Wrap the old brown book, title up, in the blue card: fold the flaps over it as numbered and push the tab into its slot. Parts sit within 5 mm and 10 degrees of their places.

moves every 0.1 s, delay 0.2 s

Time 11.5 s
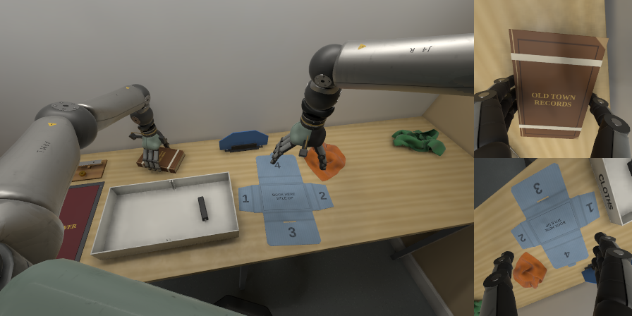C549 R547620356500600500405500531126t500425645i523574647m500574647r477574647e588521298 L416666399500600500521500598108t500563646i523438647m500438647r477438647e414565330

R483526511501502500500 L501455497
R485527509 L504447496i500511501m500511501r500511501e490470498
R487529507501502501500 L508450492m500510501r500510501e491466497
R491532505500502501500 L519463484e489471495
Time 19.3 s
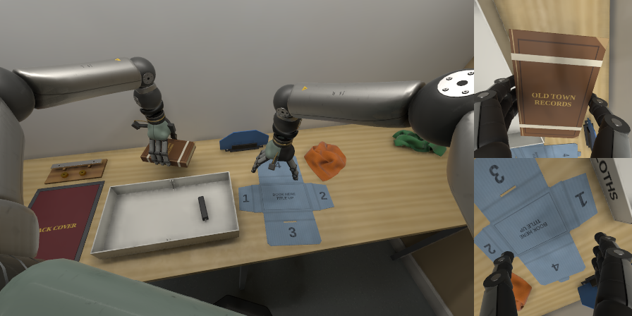C549 R537643363499600500407499536126t500425645i523574647m500574647r477574647e577538306 L435641385501600500516500599106t500563645i523439647m500439647r477439647e402544323

B500449540
B500443545
B500438549
B501435551
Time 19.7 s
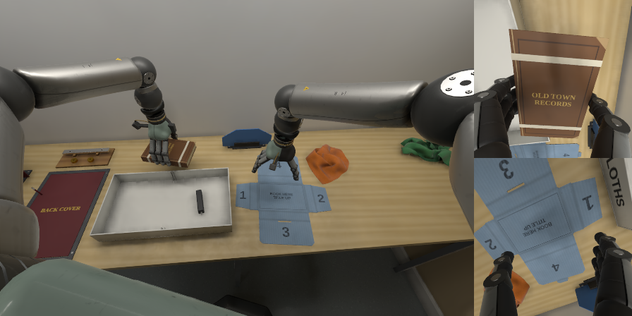C549 R537643363499600501407499536126t500425645i523574647m500574647r477574647e577538307 L435640386500600500516500599106t500563645i523439647m500439647r477439647e402544322

B501438549
B501441547
B500444545
B500450540
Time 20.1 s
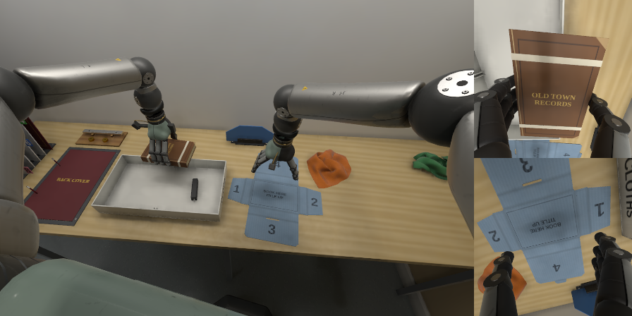C549 R536643363499600500407499536126t500425645i523574647m500574647r477574647e575538307 L435640386500600500516500599106t500563645i523439647m500439647r477439647e400544325

B500461531
B500471523
B499481515
hold
